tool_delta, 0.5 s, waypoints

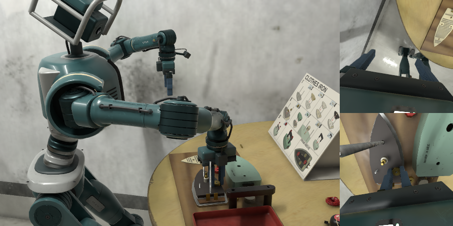R 126 636 1080, 0 100 0, 96 0 30, 20. L -22 459 1538, 0 100 1, 10 1 -99, 110. Base. Camera 1467, -1 35 94, 100 4 0

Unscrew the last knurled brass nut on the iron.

R499501500500500514515 L500499500499500500500 B500500500
